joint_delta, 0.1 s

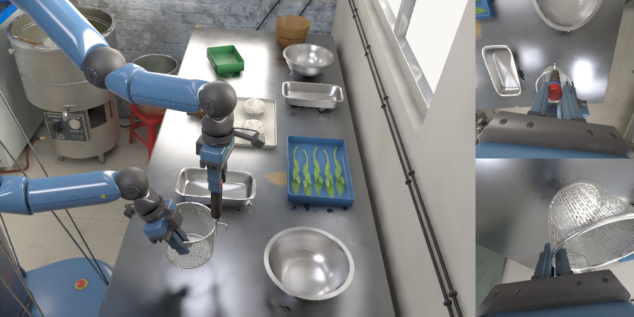R joints -14 2 92 -10 -65 26, 547 -136 894, 50 -4 -87, 16 99 5, 10. L joints -28 49 53 0 -102 -165, 623 -80 1069, 0 -1 -100, -24 -97 1, 26. Torso joints 804. Base. Camera 697 -864 1796, -3 77 -64, 100 7 4

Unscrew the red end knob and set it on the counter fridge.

R498501498494498500490 L500500499500501557474 B500500500
